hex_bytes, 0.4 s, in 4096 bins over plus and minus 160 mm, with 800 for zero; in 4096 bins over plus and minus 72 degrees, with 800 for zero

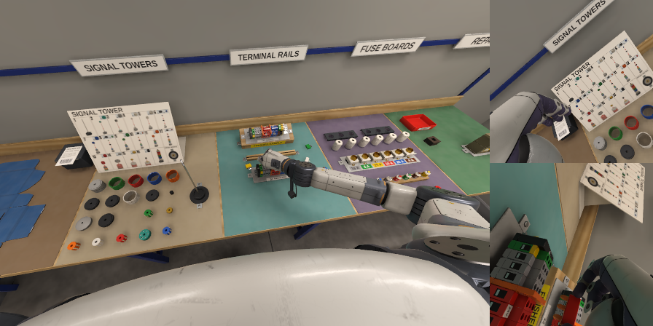R 119 598 462, 11 56 82, -99 -1 14, 19, tips 17 22 107, 17 69 108, 6 44 68, -10 42 60, -21 40 55. L -549 181 177, 0 100 0, 15 0 -99, 96, tips 15 12 123, 21 -106 124, 4 -106 125, -13 -107 122, -28 -104 102. Base. Head -9 54. Camera 702, 0 81 58, 100 0 0

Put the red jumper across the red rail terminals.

83B7307C36CD6EC751D30800800800800800800800800800800800800800800800800800800800800800000800800800800800800800800800800800800800800800800800800800800
